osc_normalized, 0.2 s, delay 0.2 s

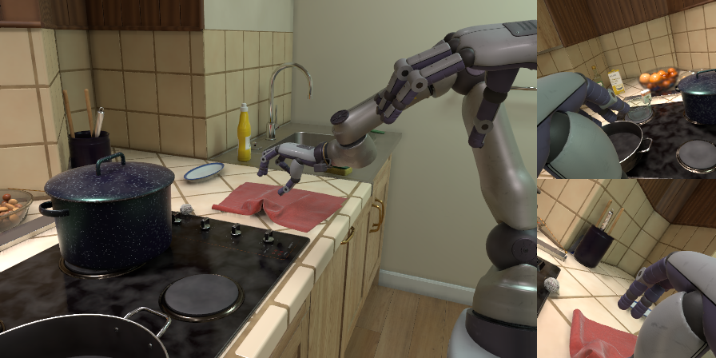R 575 -343 103, 54 -12 -83, 78 -29 55, 56, tips 16 15 136, 26 87 138, 5 88 138, -11 30 88. L 237 162 373, 45 -24 -86, -87 -35 -35, 106, tips 17 12 136, 28 -115 137, 6 -116 138, -18 -116 134. Camera 276 712 464, 27 -91 -31, -96 -29 1

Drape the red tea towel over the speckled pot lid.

[-0.007, 0.002, -0.011, -0.007, 0.003, 0.003, -0.06, 0.000, 0.000, 0.000, 0.000, 0.000, 0.000, 0.000, 0.000, 0.000, 0.000, 0.000, 0.000, 0.000, 0.000, 0.000, 0.000, 0.000, 0.000, -1.00, 0.000, 0.000, 0.000, 0.000, 0.000, 0.000, 0.000, 0.000, 0.000, 0.000, 0.000, 0.000]
